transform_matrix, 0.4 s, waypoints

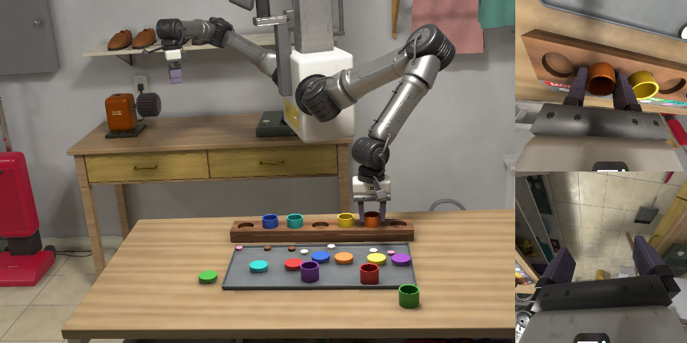R 453 -251 330, 0 0 -100, 0 -100 0, 94. L 18 587 62, 0 0 -100, 96 -29 0, 43. Base. Camera 546 2113 763, -14 -93 -33, -98 18 -8
right matrix: 1.000 0.000 0.000 0.453 0.000 -1.000 0.000 -0.251 0.000 0.000 -1.000 0.330; gripper: 0.094
left matrix: 0.290 0.957 0.000 0.018 0.957 -0.290 0.001 0.587 0.001 0.000 -1.000 0.062; gripper: 0.043
base: 0.000 0.000 0.000

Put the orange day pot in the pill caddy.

left matrix: 0.289 0.957 0.001 0.018 0.957 -0.289 0.002 0.587 0.002 0.000 -1.000 0.058; gripper: 0.058
